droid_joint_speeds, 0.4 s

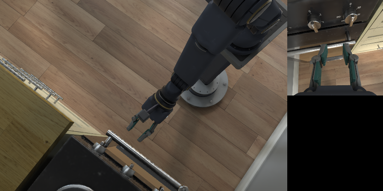R joints 7 30 6 140 -6 -42 0, 556 7 969, 79 7 -61, 6 -100 -3, 36. Camera 554 46 1764, -11 -14 -98, -75 66 -1

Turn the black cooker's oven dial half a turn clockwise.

[0.26, 0.70, -0.11, -0.22, -0.42, -1.16, -0.08, 0.63]
